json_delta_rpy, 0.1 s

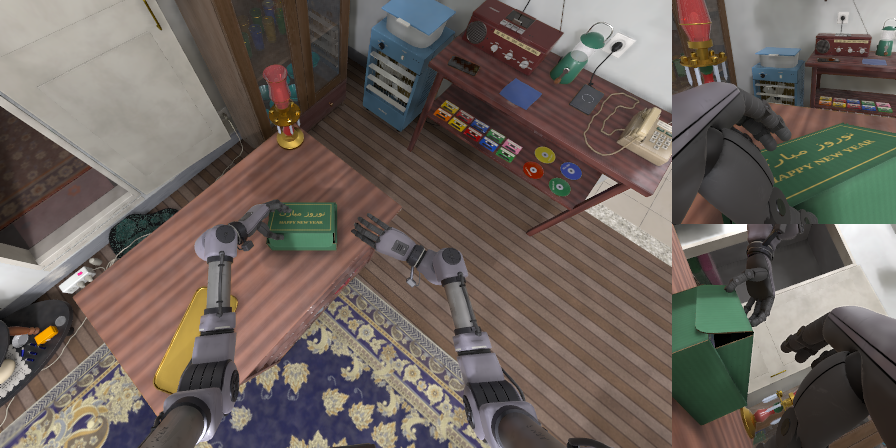R 482 -136 133, 72 38 -58, 8 78 62, 96, tips 15 -12 123, 26 105 125, 5 106 125, -16 107 122, -39 99 105. L 538 130 135, 0 -62 -79, -95 25 -19, 69, tips 15 -4 124, 24 -89 125, 5 -89 125, -15 -89 122, -37 -88 110. Base. Camera 215 -5 925, 36 -3 -93, -9 -100 0

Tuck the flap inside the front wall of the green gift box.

{"right": {"position": {"x": 5.9, "y": 9.2, "z": -11.8}, "rotation": {"roll": -1.9, "pitch": 0.1, "yaw": 0.0}}, "left": {"grip": 0.56}}
